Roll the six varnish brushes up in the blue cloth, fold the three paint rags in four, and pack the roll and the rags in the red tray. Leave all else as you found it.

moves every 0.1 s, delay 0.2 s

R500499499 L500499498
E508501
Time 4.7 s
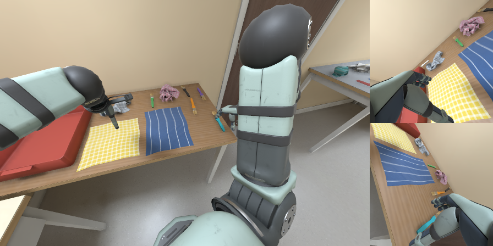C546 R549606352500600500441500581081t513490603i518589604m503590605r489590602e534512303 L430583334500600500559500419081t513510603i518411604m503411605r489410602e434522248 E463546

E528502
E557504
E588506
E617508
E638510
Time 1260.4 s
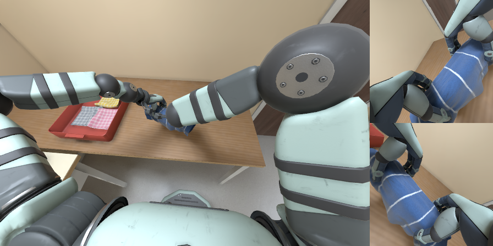C555 R498615333489599504529500596058t513504605i517580607m504569606r490569602e534519279 L471615347510599493444500417051t514502604i517438605m503439605r489441602e403538288 E505555

Re512510513
hold
hold
hold
hold
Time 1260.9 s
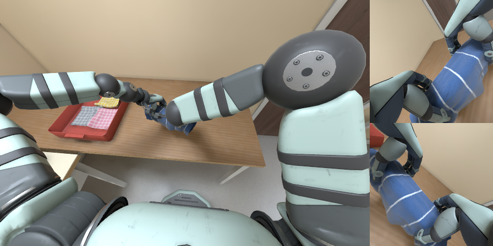C555 R498615333488599503529500596058t513504605i517580607m504569606r490569602e538522283 L471615347510599493444500417051t514502604i517438605m503439605r489441602e403538288 E505555

B503505503
B508513509
B514521516
L496501501500500500500 B519529521
B524538527
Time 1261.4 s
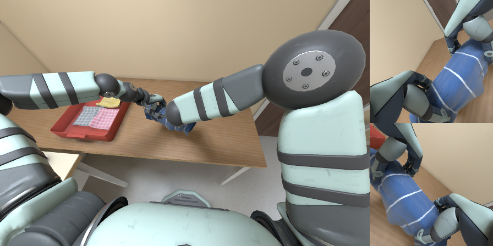C555 R497615334488599504529500596058t513504605i517580607m504569606r490569602e536522284 L470614348510599493444500417051t514502604i517438605m503439605r489441602e401538289 E505555

B527545531
B530549535
B532553538
B534555540
B534556540
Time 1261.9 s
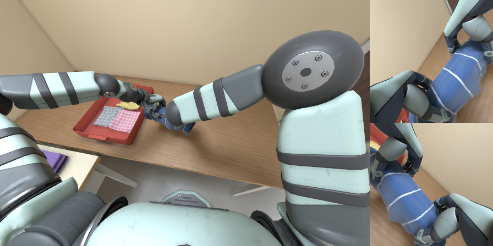C555 R497615334488599503529500596058t513504605i517580607m504569606r490569602e538522283 L470615347510599493444500417051t514502604i517438605m503439605r489441602e402538288 E505555

B534556540
B533555539
B531551536
B528546533
B525540529
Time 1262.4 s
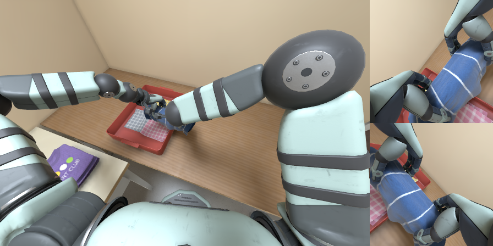C555 R498615333489599503529500596058t513504605i517580607m504569606r490569602e538522282 L471615347510599493444500417051t514502604i517438605m503439605r489441602e403538287 E505555

B521533524
B516525518
B510516512
B505508506
hold
